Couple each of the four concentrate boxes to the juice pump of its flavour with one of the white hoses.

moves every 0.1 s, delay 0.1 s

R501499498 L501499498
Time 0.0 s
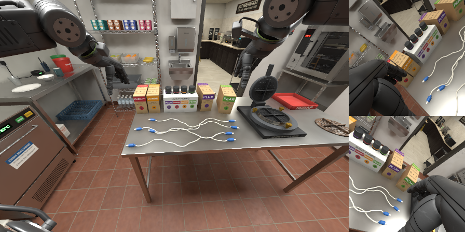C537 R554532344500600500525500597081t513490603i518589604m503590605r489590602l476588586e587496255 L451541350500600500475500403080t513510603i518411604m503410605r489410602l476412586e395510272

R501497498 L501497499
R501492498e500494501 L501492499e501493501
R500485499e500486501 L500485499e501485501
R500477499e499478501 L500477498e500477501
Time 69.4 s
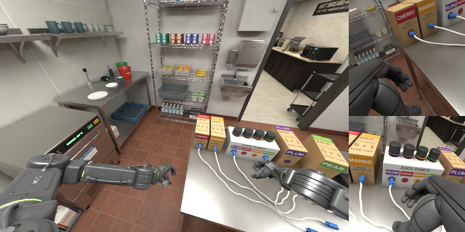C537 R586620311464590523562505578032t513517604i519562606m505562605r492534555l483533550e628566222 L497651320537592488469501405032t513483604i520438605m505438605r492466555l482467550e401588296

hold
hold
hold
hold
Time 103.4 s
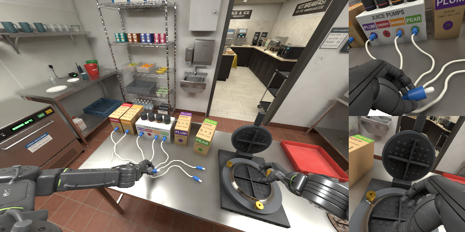C537 R589619308468592522556500583032t513517604i519562606m505562605r492534555l483533550e629563216 L470653332543590505528491404012t511474605i521448606m505449605r492465548l482466544e390585284

L483499533497476498500
L483499534497476498500
L483499534497476498500r500499499e511504512
L483499533496477499500i498511496
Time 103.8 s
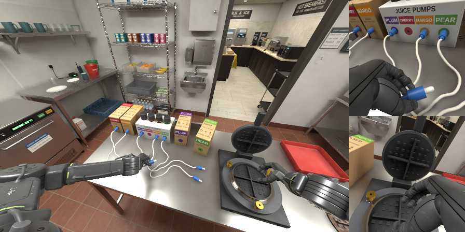C537 R589619308468592522556500583032t513517604i519562606m505562605r492534555l483533550e629563216 L464653344543589513553487416012t512473605i521447606m505449605r491464547l482465543e393587286

L483499533496477499500
L483499533496476498500t504483494i498512496m500505498
L483498533497476498500t504485495i498511497m500504498
L483498533497476498500t504483494m500505498
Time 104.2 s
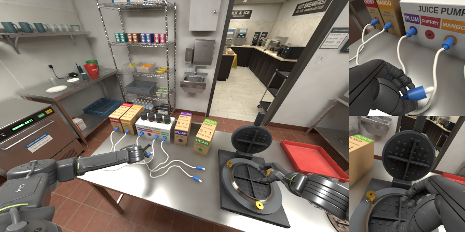C537 R589619308468592522556500583032t513517604i519562606m505562605r492534555l483533550e629563216 L458653356541589520574481435012t512473605i521448606m505449605r492464547l482465543e397588290

L484499533497476498500t504482494i497513496m500506498
L484499533497476498500t504481493
L485499534496476499500
L488500537497477499500m499506497
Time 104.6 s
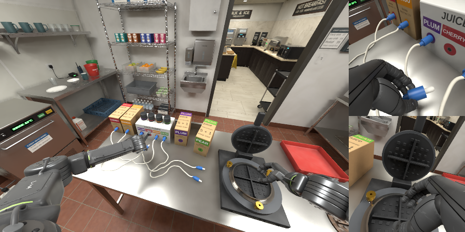C537 R589619308468592522556500583032t513517604i519562606m505562605r492534555l483533550e629563216 L453653368536589528588477459012t512473605i521447606m506449605r492464547l482465543e403591295

L492501538497479499500e535504524
L498502535498483499500
L502502529499488499500
L503502518
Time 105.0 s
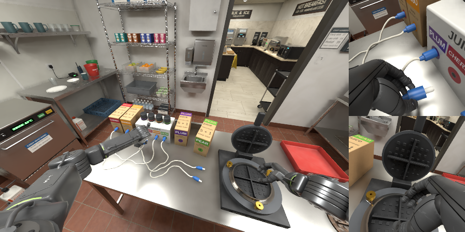C537 R589619308468592522556500583032t513517604i519562606m505562605r492534555l483533550e629563216 L450654381530590532595474482012t512473604i521447606m505449605r492464547l482465543e414593302

L502500508500497500500
Lt504484495m500505499
L500499499t503486496i498511496m500503499
hold
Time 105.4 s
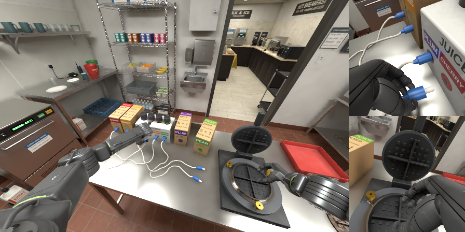C537 R589619308468592522556500583032t513517604i519562606m505562605r492534555l483533550e629563216 L451654384529590532596474486012t512473605i521447606m505449605r492464547l482465543e419593305

hold
hold
L501500507496497501500e515495511
L502500513493494501500e527490519
